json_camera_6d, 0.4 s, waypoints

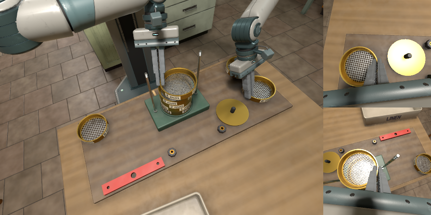R -4 -89 586, 8 85 52, -99 2 11, 4. L 354 -53 701, 33 75 57, -81 54 -24, 4. Base. Camera 644, -10 -53 -84
{"right": {"position": [-0.004, -0.089, 0.586], "rotation": [-0.078, 0.524, -0.848, -0.994, 0.025, 0.107], "gripper": 0.004}, "left": {"position": [0.354, -0.053, 0.701], "rotation": [0.484, 0.387, -0.785, -0.810, 0.537, -0.235], "gripper": 0.004}, "base": [0.000, 0.000, 0.000]}

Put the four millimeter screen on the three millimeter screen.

{"right": {"position": [-0.012, -0.099, 0.604], "rotation": [-0.143, 0.522, -0.840, -0.989, -0.036, 0.147], "gripper": 0.000}, "left": {"position": [0.354, -0.053, 0.701], "rotation": [0.483, 0.387, -0.786, -0.810, 0.538, -0.233], "gripper": 0.000}, "base": [0.000, 0.000, 0.000]}
